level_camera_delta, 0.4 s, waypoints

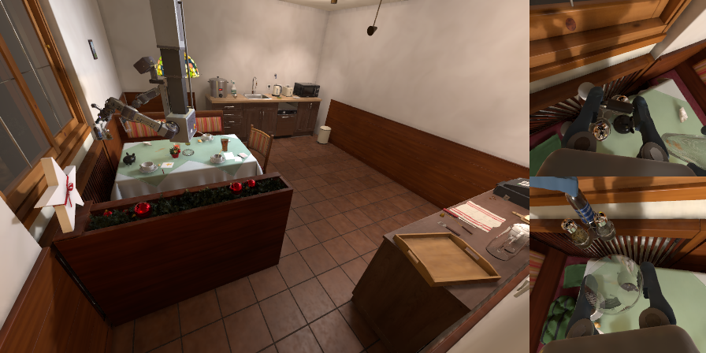R -1167 624 1709, -52 68 -52, -71 0 70, 58. L -1242 590 1555, -74 66 17, 22 -1 98, 39. Base. Camera 1028, 5 54 84, 100 -9 0

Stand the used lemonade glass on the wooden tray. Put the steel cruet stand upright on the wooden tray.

R500499499500500500490 L500498499500501500461 B471547541
